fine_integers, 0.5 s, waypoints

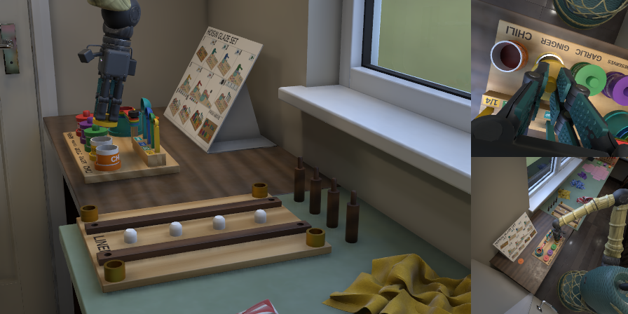R 579 -280 131, -20 3 -98, 16 99 0, 14. Base. Camera 90 -1734 497, 47 83 -30, 87 -50 0
57880,-27995,13097,-2381,-29284,-169,1385,0,0,0

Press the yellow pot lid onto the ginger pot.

57707,-27895,10897,-2390,-29293,-188,826,5,3,-4
